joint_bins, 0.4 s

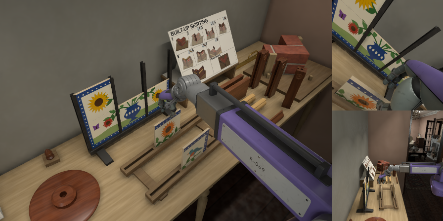R joints -4 84 86 4 -47 -15, 720 67 201, 2 -8 -100, 96 26 0, 34, tips 15 23 122, 24 72 123, 6 72 123, -9 32 79, -18 32 70. Torso joints 708. Base. Camera 30 384 904, 67 -30 -68, -41 -91 0

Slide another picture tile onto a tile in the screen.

128 122 130 128 133 127 71 128 133 128 128 125 128 128 125 128 128 128 128 128 128 128 128 128 128 128
